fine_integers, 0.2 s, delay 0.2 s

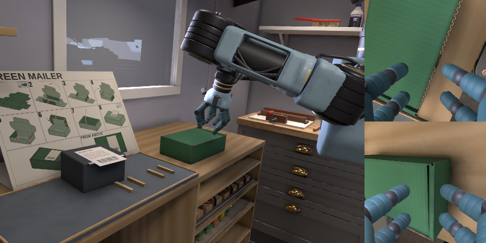R 555 -134 992, 5 53 -85, -4 -85 -53, 32, tips 19 -24 131, 19 24 131, -19 24 131, -19 -25 131. L 469 11 1003, 27 -8 -96, -93 -27 -24, 36, tips 18 25 131, 19 -26 131, -19 -26 131, -19 26 131. Base. Camera 6 844 1226, 55 -80 -22, -81 -58 8
55473,-13372,99246,-25784,671,-513,3209,1869,-2433,13121,1857,2396,13052,-1857,2388,13067,-1857,-2510,13089,46869,1104,100289,-23958,18289,-3985,3551,1811,2546,13055,1857,-2625,13106,-1857,-2591,13063,-1857,2561,13093,0,0,0

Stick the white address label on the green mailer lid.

55521,-13110,100221,-25946,639,-357,3319,1869,-2466,13132,1857,2485,13067,-1857,2493,13082,-1857,-2502,13108,46960,3076,100675,-25238,16729,-4569,3570,1810,2567,13059,1857,-2628,13097,-1857,-2621,13029,-1857,2602,13067,-7,-10,0
